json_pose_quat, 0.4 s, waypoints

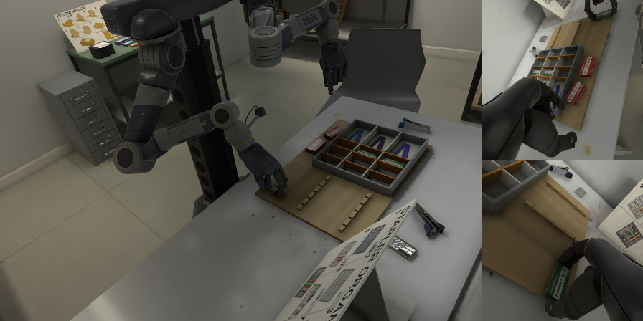R 419 -199 775, 0 0 -100, 100 -2 0, 60, tips 15 9 125, 24 83 125, 7 84 126, -10 40 66, -21 40 59. L 359 201 882, 0 0 -100, -70 71 0, 24, tips 15 -20 124, 15 -75 126, 6 -43 75, -10 -40 66, -21 -39 60. Base. Camera 894 -675 1397, -61 50 -61, 72 68 -16
{"right": {"position": [0.419, -0.199, 0.775], "rotation": [0.003, -0.713, -0.702, 0.000], "gripper": 0.060, "thumb": [0.015, 0.009, 0.125], "index": [0.024, 0.083, 0.125], "middle": [0.007, 0.084, 0.126], "ring": [-0.010, 0.040, 0.066], "little": [-0.021, 0.040, 0.059]}, "left": {"position": [0.359, 0.201, 0.882], "rotation": [0.001, -0.381, 0.924, 0.000], "gripper": 0.024, "thumb": [0.015, -0.020, 0.124], "index": [0.015, -0.075, 0.126], "middle": [0.006, -0.043, 0.075], "ring": [-0.010, -0.040, 0.066], "little": [-0.021, -0.039, 0.060]}, "base": [0.000, 0.000, 0.000]}

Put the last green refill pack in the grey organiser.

{"right": {"position": [0.419, -0.199, 0.776], "gripper": 0.048, "thumb": [0.015, 0.012, 0.125], "index": [0.024, 0.077, 0.125], "middle": [0.007, 0.075, 0.126]}, "left": {"index": [0.015, -0.075, 0.125], "middle": [0.006, -0.043, 0.074], "ring": [-0.010, -0.040, 0.067]}, "base": [0.000, 0.001, 0.000]}
